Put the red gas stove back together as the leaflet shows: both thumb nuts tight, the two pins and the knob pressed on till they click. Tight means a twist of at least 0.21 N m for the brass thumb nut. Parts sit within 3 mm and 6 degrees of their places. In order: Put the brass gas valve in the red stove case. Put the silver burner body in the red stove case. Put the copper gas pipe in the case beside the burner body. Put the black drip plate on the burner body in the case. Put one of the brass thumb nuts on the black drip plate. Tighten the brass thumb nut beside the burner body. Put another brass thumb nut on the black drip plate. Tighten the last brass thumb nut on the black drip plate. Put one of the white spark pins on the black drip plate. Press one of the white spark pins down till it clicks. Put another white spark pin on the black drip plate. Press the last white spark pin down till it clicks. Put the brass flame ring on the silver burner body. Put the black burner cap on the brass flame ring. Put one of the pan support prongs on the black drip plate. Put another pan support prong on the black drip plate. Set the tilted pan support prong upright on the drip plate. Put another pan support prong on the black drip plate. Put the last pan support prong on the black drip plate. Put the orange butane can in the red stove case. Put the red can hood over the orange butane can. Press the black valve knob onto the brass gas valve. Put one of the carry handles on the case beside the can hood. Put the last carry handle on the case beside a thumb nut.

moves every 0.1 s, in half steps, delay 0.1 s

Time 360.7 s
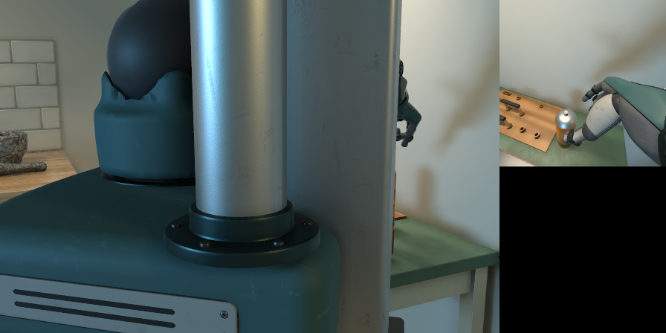C511 R577541525482583553594498534050t516503625i516591625m506544574e520446426

R512522495
R505508497
hold
hold
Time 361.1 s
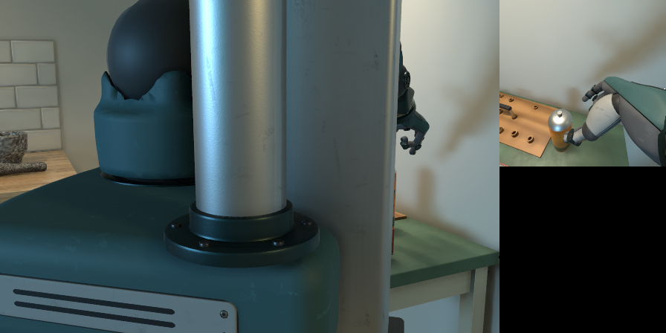C511 R579545525483582554595498532050t516503625i516591625m506544574e522450427

R496514511502500501500
R493530521501500503500
R491540529501500503500
R490544530501498503500
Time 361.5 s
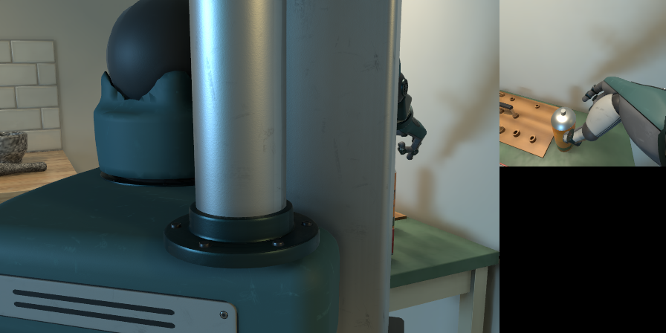C511 R578550529482582555595499533050t516503625i516591625m506544574e523455430

R491540527
R493534523502498501500
R494528519
R494522517
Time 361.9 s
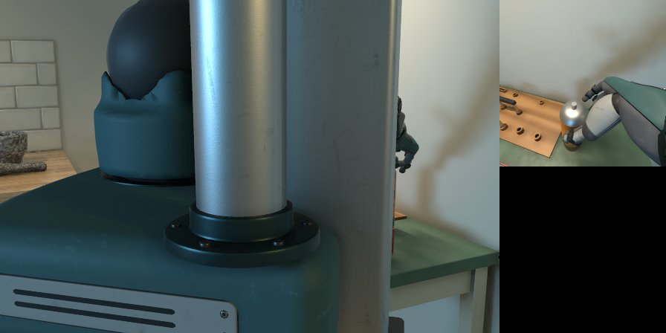C511 R576558534480581555594500534050t516503625i516591625m506544574e523463434

R495512509
R497504501500500500500
hold
hold
Rt500503499i500494500
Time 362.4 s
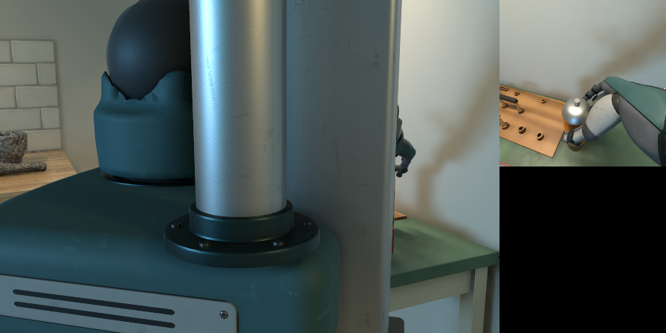C511 R576560535480581555594500534050t516503625i516591625m506544574e523465435

hold
Rt500504500i500494500
Rt499506500i499494500
Ri499494500
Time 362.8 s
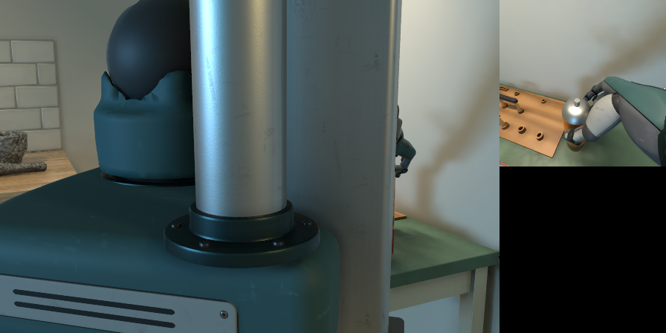C511 R576560535480581555594500534043t516507624i516585625m506544574e523465435

Rt500504500i500495500
Rt500504500i500499500
Rt500504500
Rt500503500i500495500
Rt501509500i501487499m500500498
Rt501516498i502481497m500500497
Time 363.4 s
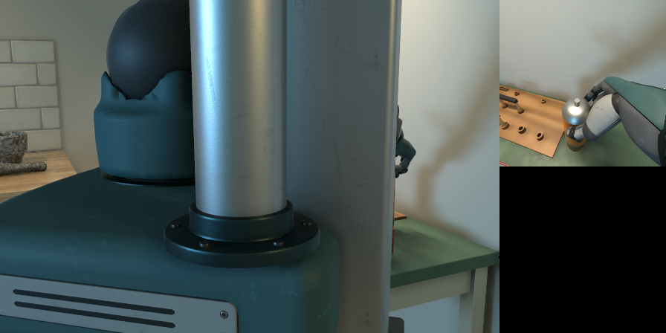C511 R576560535480581555594500534035t515512624i515580625m506544574e523465435

Rt501518498i502482497m500500497
Rt501520497i502481497m500500497
Rm500500497
Rm500500497
Ri502480497m500500497
hold
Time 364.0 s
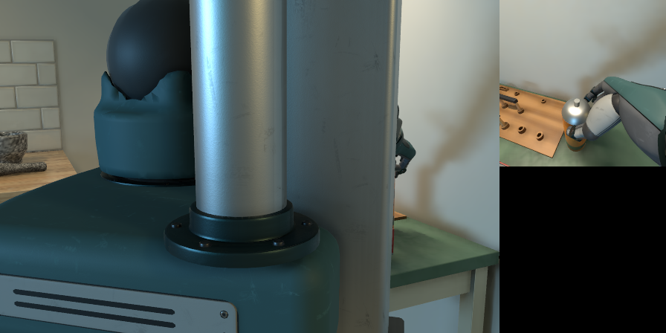C511 R576560535480581555594500534034t515513624i515579625m506544567e523465435

Rm500500497
hold
Rm500500497
hold
R500498500t502523496i502476495m500501499
R500484500t503532493i504468491
R500470500t503533493i504467491
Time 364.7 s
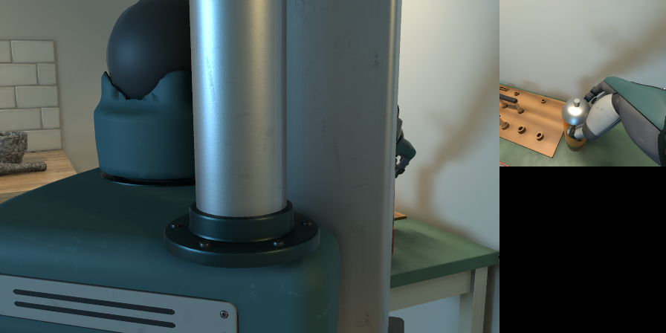C511 R576560535480581555594500534034t515513624i515579625m506544563e523465435

R500460500t503534492i504466490
R500456500m500500499
R500454500
R500456500
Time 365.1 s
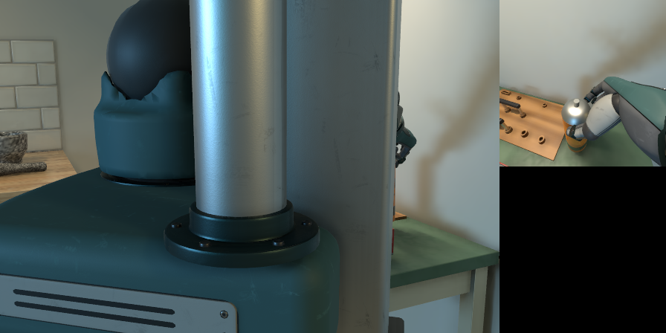C511 R576551535480581555594500534034t515513624i514578625m506545563e522458433

R498458499
R498462499
R500476500
R500490500
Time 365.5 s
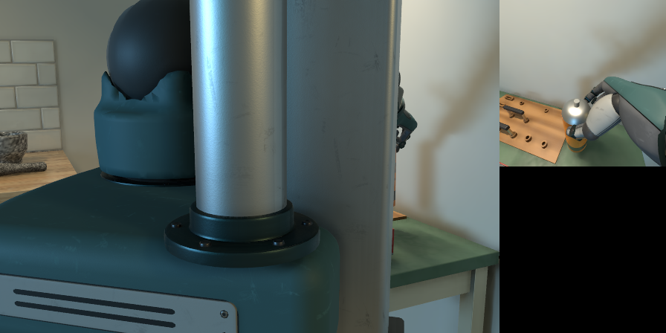C511 R576544535480581555594500534034t515513624i514578625m506545562e521455431

hold
hold
R498474499
R496448494499496497500
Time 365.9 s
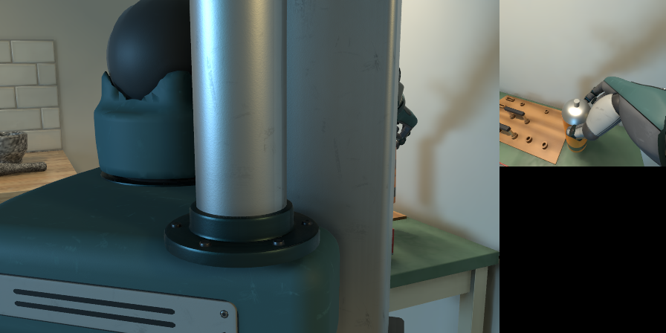C511 R576541536480581555594500534034t515513624i514578625m506545562e521453430

R484430484494488487500
R471430472488478477500
R460450462485470470500
R451476455481464467500
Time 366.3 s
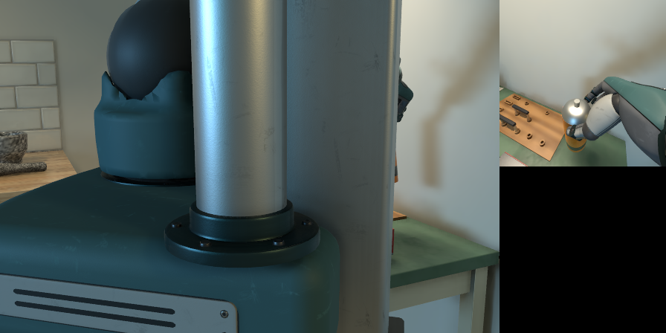C511 R570528529485587546587489548034t515513624i514578625m506545562e516441424

R448492454480462464500
R446496453481462462500
R446498453481460462500
R446498451481460462500
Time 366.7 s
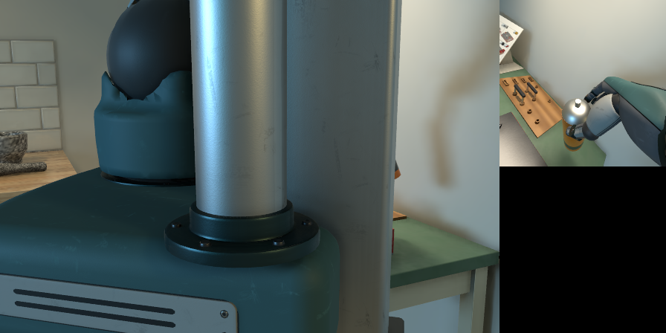C511 R560527518501595531564476573034t515513625i514578625m506545562e509432417

R446498453481462462500
R446498453481462462500t501535491
R448500452481462462500
R448500452481462460500
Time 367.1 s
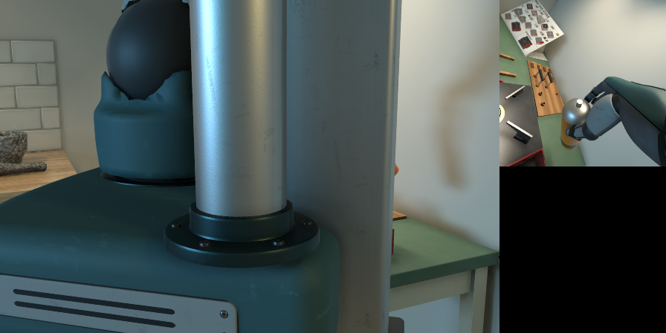C511 R550527507522595521532473591034t515513624i514578625m506545562e503425410

R446500451483462461500
R447500449483462461500
R449500450483462461500
R451502451484462459500
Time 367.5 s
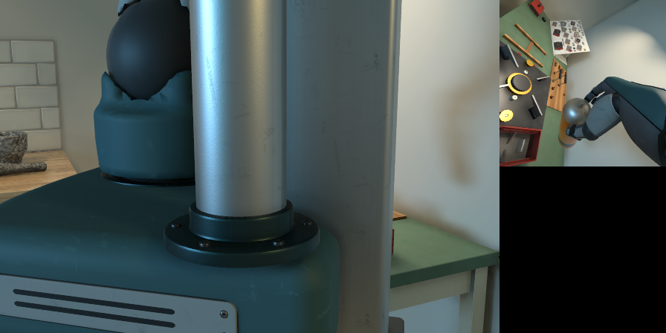C511 R541527497541589519501478598033t515513624i514578625m506545562e498421405

R449508450486462460500
R451516451485462462500
R459540457488468467500
R469566467492474472500
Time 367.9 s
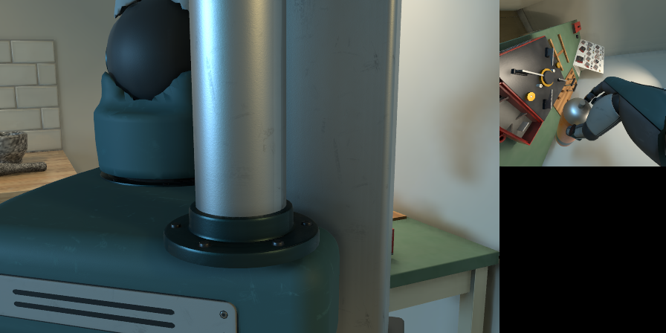C511 R530531485561574526466495594033t515513624i514578625m506545562e493417400

R483568482495484484500
R494552492
R499526496t500534491
R499506497500500500500
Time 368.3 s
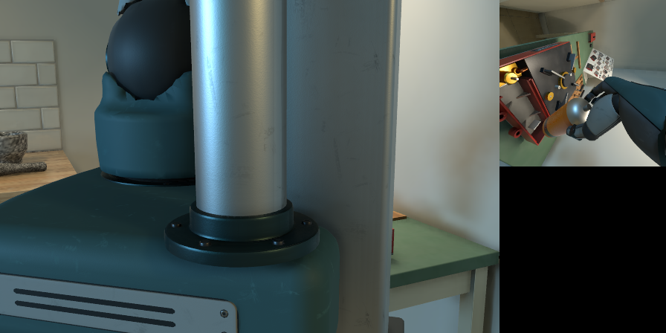C511 R527542483565570529460500591033t516513624i514578625m506545562e496422408

hold
hold
R513518504502500494500
R526538511503500490500
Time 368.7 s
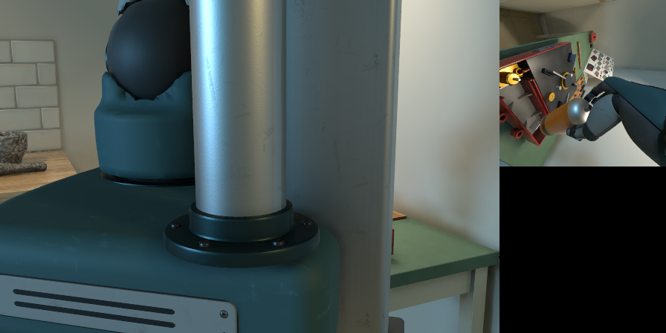C511 R528544483566569530459500591033t514513624i514578625m506545562e497423410

R531552514506500489500
R529556514506500489500
R517552506502500492500
R506544500
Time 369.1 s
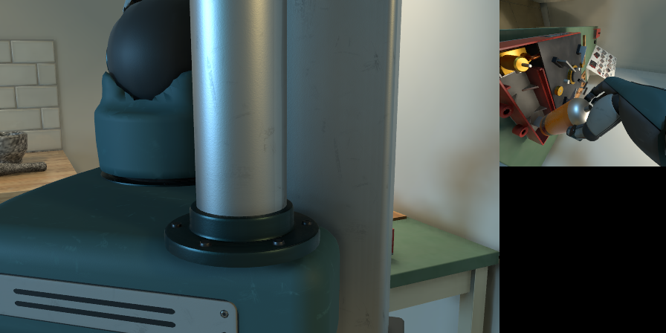C511 R534555486570564531459500591033t514513624i514578625m506545562e503434422

R493536496500500500500
R485530493499500504500
R482526492498500506500
R482524490498500506500
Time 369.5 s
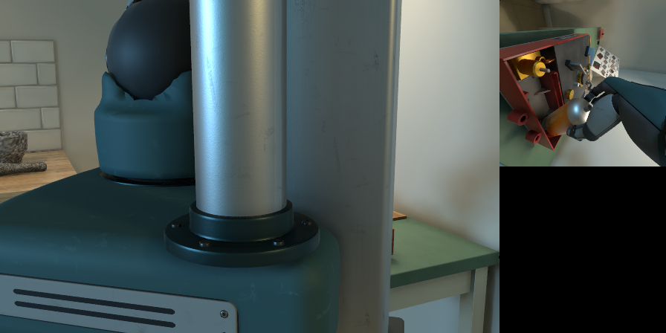C511 R532563485569566531459500591034t514513624i514578625m506545562e504439427

R483526493498500506500
R483528493496500505500
R485530495
R489532496499500504500
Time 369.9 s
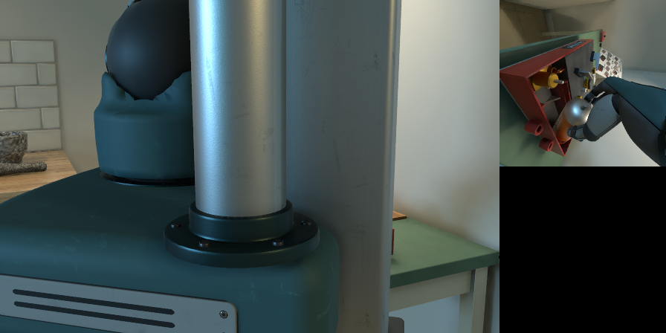C511 R529568483566569530459500591033t512513624i514578625m506545562e504441429

R492532498
R494530498499500502500
R496518501t504534492
R499508502
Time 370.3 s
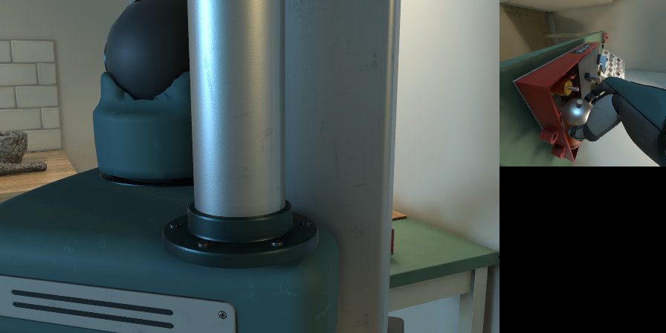C511 R527574482565570530459500591033t513513624i514578625m506545562e504447434

R501502503
hold
Rt503526495i504474494
Rt500509499i501491499
Rt500499500i500501500
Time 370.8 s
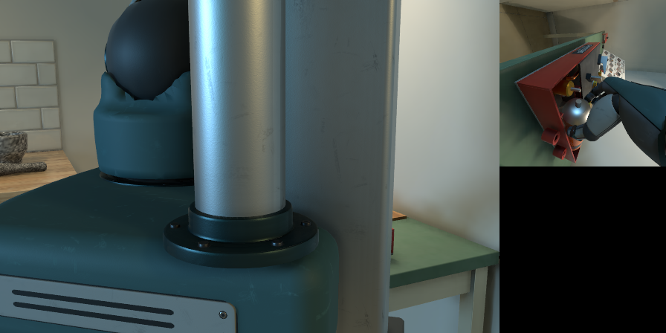C511 R527575482565570530459500591034t514513624i515578625m506545562e504447434

Rt499497500i499503500
Rt499495500i499504500
Rt500493500i500508500m500499505
Rt501496500i501509500m500499506
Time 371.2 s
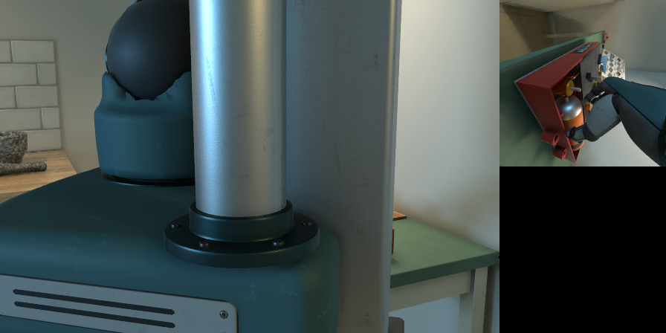C511 R527575483565570530459500591039t513509624i514581625m506545562e504447434

Rt501499500i501510500m500501507
R499502502t501501500i501510500m500500506
Ri502510499m500500505
Rt501501500i502511499m500499504
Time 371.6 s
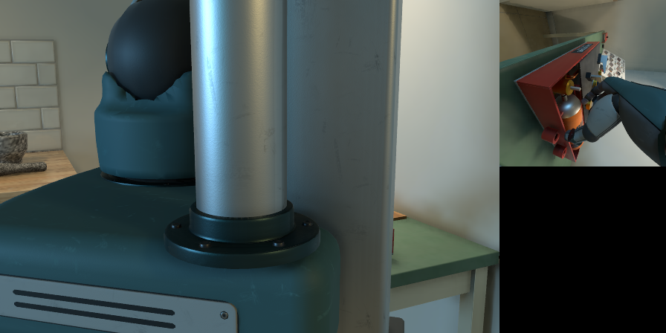C511 R527575482565570530459499591043t514506624i514583626m506544571e505447434

R499502504497500501500i502512499
R499498502i502513499
R499484502
R497468503501498498500i502513499
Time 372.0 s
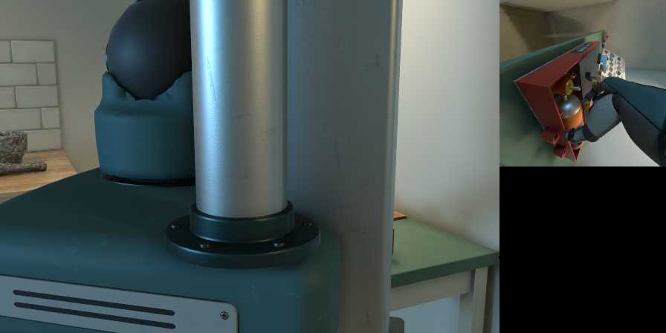C511 R527574482565570529459500591042t515507624i515584625m506543574e505447434

R497462501i500504500
R500464500i499493501
R502478501i499491501
hold
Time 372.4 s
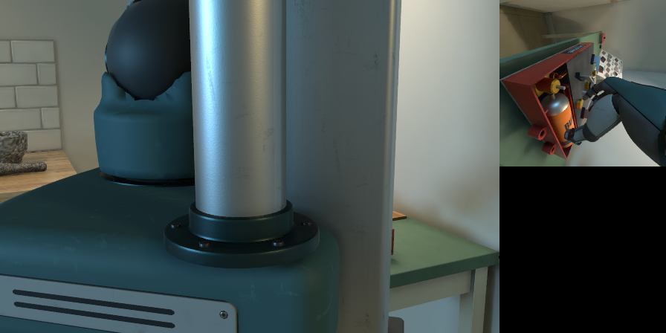C511 R527566483565570530459500591045t515507624i516591625m506543574e502440429

hold
R501500498
R501496498t500499500
R500484500
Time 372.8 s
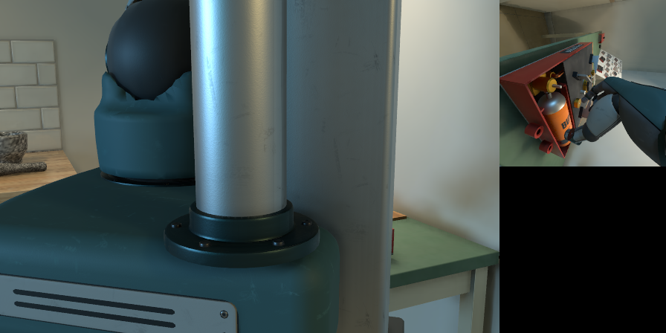C511 R527566483565570530459500591043t515507624i516587625m506543574e502440428

R500476500
R500482500
hold
hold
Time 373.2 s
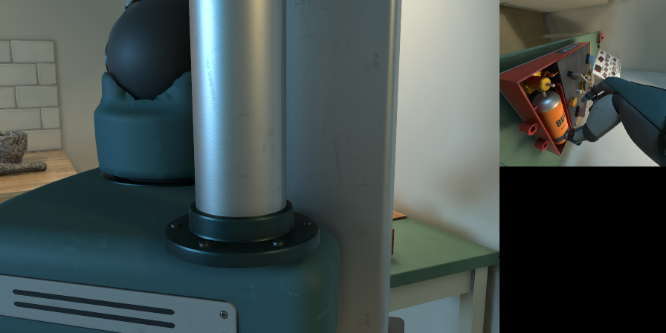C511 R527562483565570530459500591044t515506624i516587625m506543574e502436426

R500500500
B501500499
B504500496
B509500490
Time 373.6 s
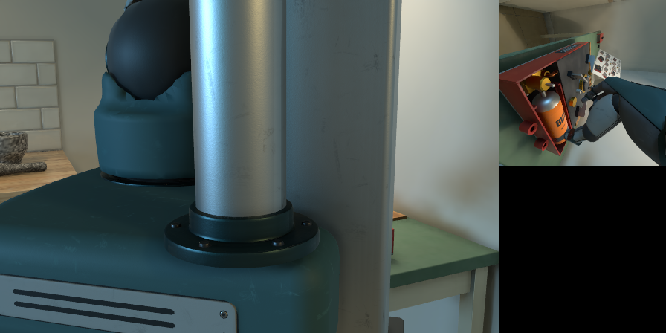C511 R527562483565570530459500591044t515506624i516587625m506543574e502436426

B515500484
B522500479
R500500500 B528500474
B533500469
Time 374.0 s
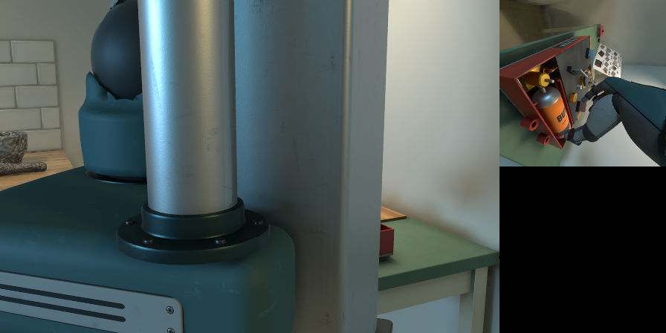C511 R529562482567570524466500594044t515506624i516587625m506543574e498436428

B539499462
B544499454
R500500500 B549499448
B553499442
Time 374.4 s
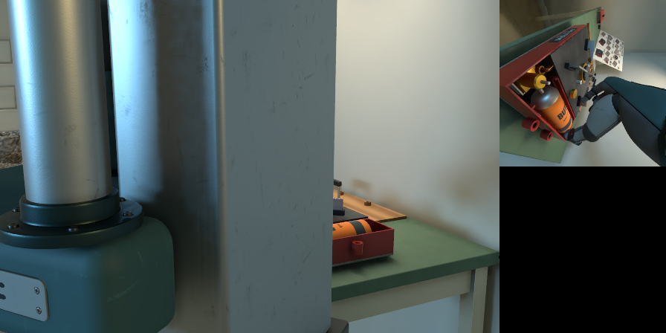C511 R530562483570570514480500598044t515506624i516587625m506543574e491436434

B556498435
R500500500500500500500 B559498429
B562497425
B565497421
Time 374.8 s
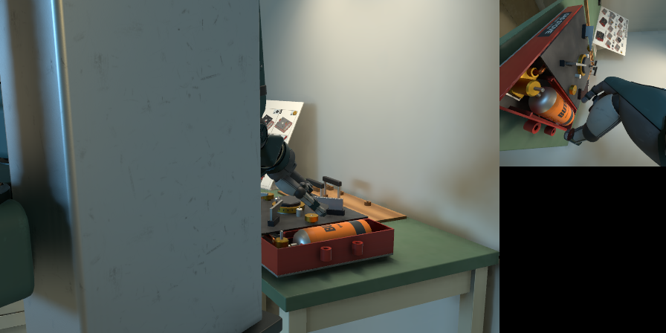C511 R530562483572570499501500600044t515506624i516587625m506543574e482436444

B566496419
R502500501 B567496417
B567495416
B566495417
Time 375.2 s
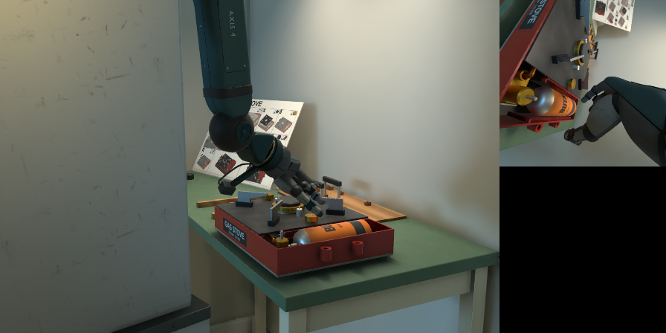C511 R531562482569570482526500597044t515506624i516587625m506543574e475436456

B566495419
B565495421
B563496424
B560496428
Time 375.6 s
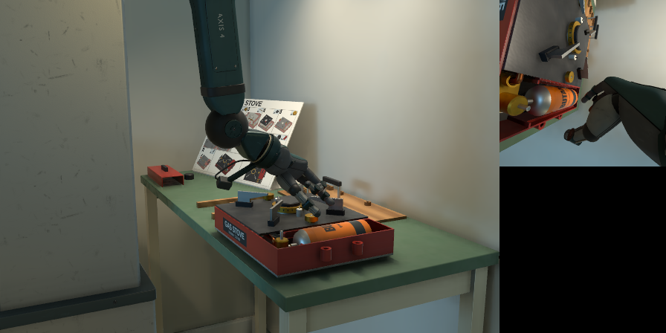C511 R533562481563570465549500587044t515506624i516587625m506543574e472436470

B556496430
B552496435
B549497442
R500500500 B544497448
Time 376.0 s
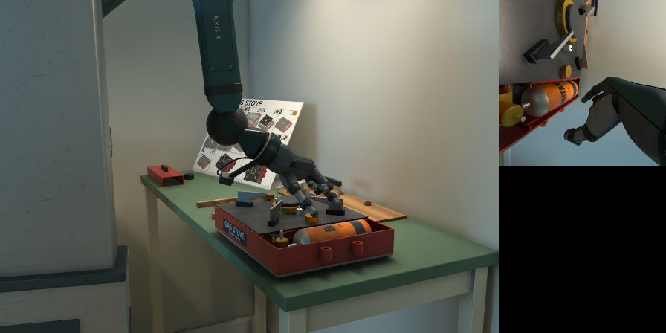C511 R534562480554570453566500575044t515506624i516587625m506543574e471436481

R500500500 B539498453
B533498460
B527498468
R500500500 B521499476
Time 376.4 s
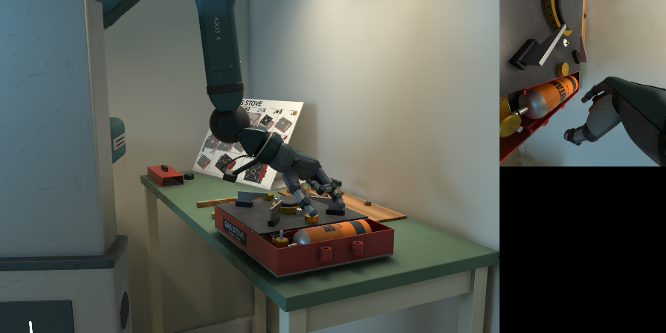C511 R534562480548570446575500566044t515506624i516587625m506543574e472436487

B515499485
R500500500 B509499490
B503499494
B500499490
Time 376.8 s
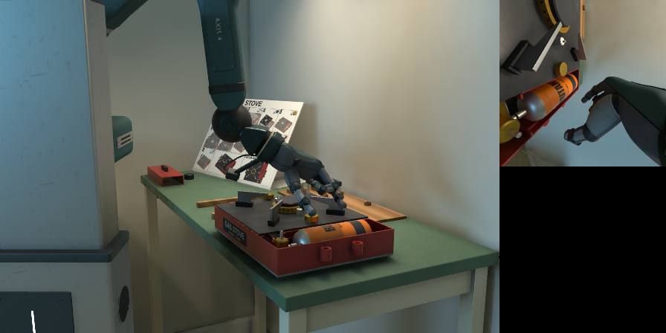C511 R534562480545570444578500562044t515506624i516587625m506543574e473436491

B500499484
B500499486
hold
hold
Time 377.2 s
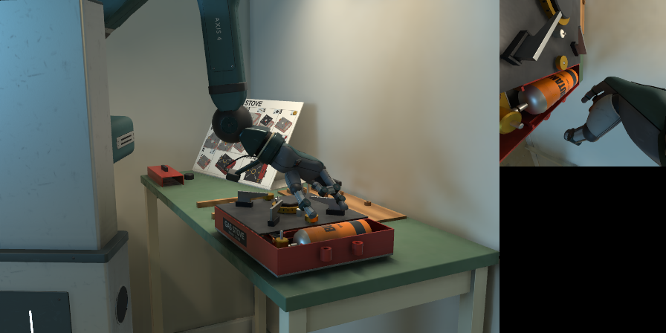C511 R534562477543570443580500560044t515506624i516587625m506543574e473436489

hold
hold
R499496502 B500500500
R499482510500498500500
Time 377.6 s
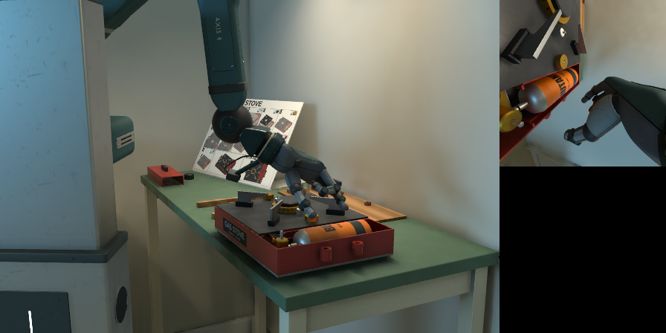C511 R534562476543570443580500560044t515506624i516587625m506543574e473436489

R500468527502494501500
R497474560504488501500
R496490589503482503500
R500498603503478503500
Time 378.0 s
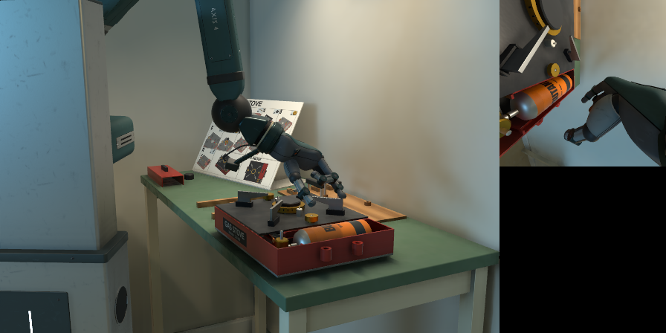C511 R534557486546571447576499565044t515506624i516587625m506543574e469432495

R499500609505478504500
R496500610505478504500
R498500611505478504500
R500500611505478504500
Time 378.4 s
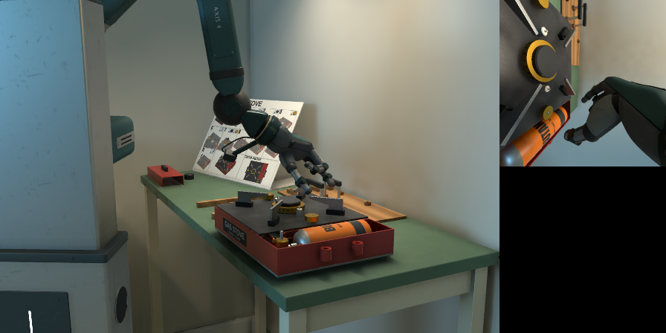C511 R534557506551573455566499575044t515506624i516587625m506543574e468431503

R497498613505478504500
R495498612505480504500
R495498614505480504500
R493500613504480506500
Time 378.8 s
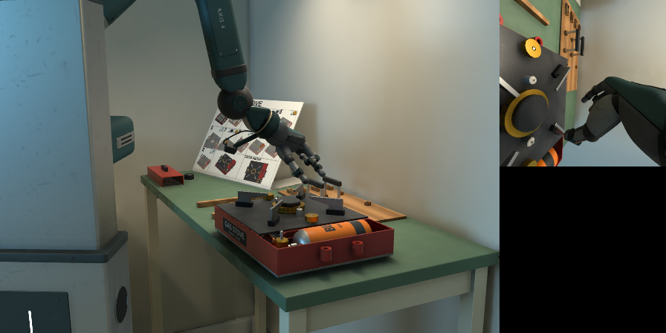C511 R533557532556576467552499585044t515506624i516587625m506543574e465431515

R491500613504480506500
R485500613504480506500
R481500612503480505500
R475500610503482505500
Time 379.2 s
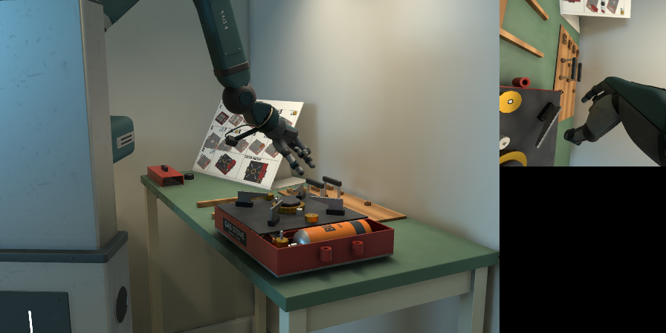C511 R531557556557579477539499592044t515506624i516587625m506543574e462433525

R469500608504482506500
R464498606503482505500
R460498605503482505500
R454500603503482505500
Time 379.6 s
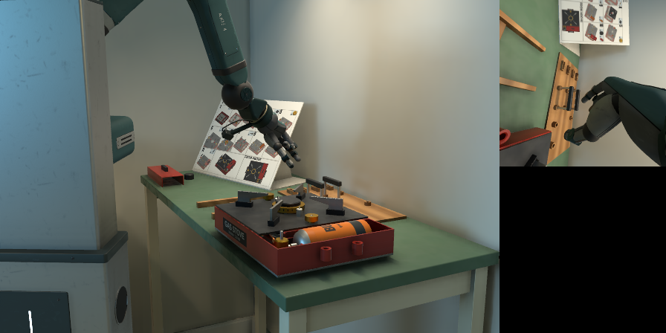C511 R526557576556581485528499596044t515506624i516587625m506543574e460434531

R448500601503482505500
R441500597502482507500
R436498593502484507500
R433498590503484505500
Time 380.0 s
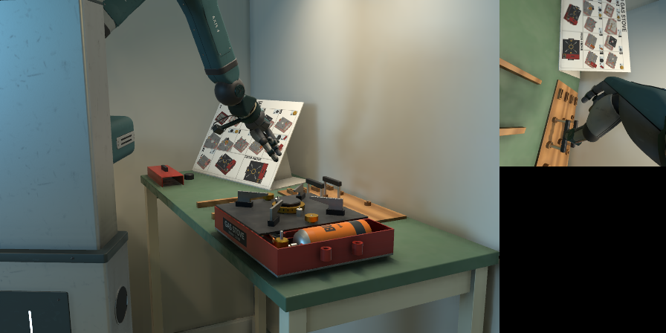C511 R513557599554584494514499599044t515506624i516587625m506543574e453436542

R430500587501482504500
R425500583501482504500
R422500580500484506500
R419498577500484506500
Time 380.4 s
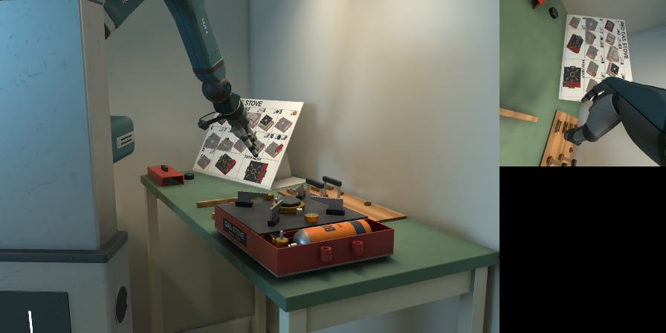C511 R498557618551586501501498600044t515506624i516587625m506543574e446437549

R415500574501482504500
R414500571501482504500
R414498571501484504500
R413500569500484506500
